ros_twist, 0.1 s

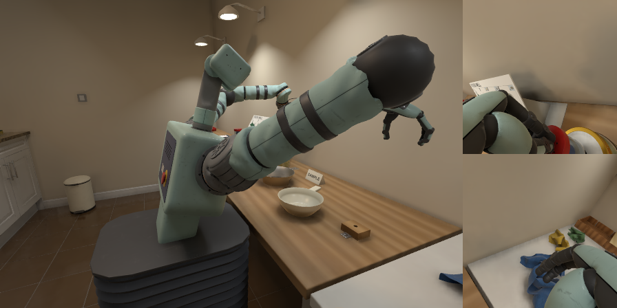R 538 -309 1102, 33 12 -94, 32 -95 0, 60, tips 12 3 104, 18 75 106, 3 75 105. L 660 388 1058, 1 -1 -100, -58 -81 0, 0, tips 11 -35 104, 18 -40 105, 4 -40 105. Base. Camera -72 -658 1210, 35 90 -25, 93 -37 -2

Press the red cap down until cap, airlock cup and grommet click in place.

right_twist: {linear: {x: 0.000, y: 0.000, z: 0.000}, angular: {x: 0.00, y: 0.00, z: 0.00}}
right_gripper: {position: 0.060}
right_thumb: {thumb_x: 0.000, thumb_y: 0.000, thumb_z: 0.000}
right_index: {index_x: 0.000, index_y: 0.000, index_z: 0.000}
right_middle: {middle_x: 0.000, middle_y: 0.000, middle_z: 0.000}
left_twist: {linear: {x: -0.008, y: -0.007, z: 0.054}, angular: {x: 0.00, y: 0.00, z: 0.00}}
left_gripper: {position: 0.000}
left_thumb: {thumb_x: 0.000, thumb_y: 0.000, thumb_z: 0.000}
left_index: {index_x: 0.000, index_y: 0.000, index_z: 0.000}
left_middle: {middle_x: 0.000, middle_y: 0.000, middle_z: 0.000}
cmd_vel: {linear: {x: 0.000, y: 0.000}, angular: {z: 0.00}}
